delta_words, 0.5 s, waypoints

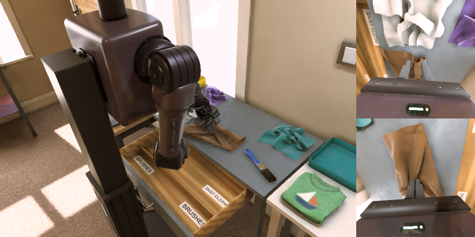R 85 771 933, 27 94 21, -74 34 -58, 2. L 7 726 1062, 19 98 -8, 79 -10 61, 28. Base. Camera 1613, -6 59 80, 100 10 0

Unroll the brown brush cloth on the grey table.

R right 50 up 75 away 31 tipnear 2 tipleft 2 open 2 L right 0 B500500500
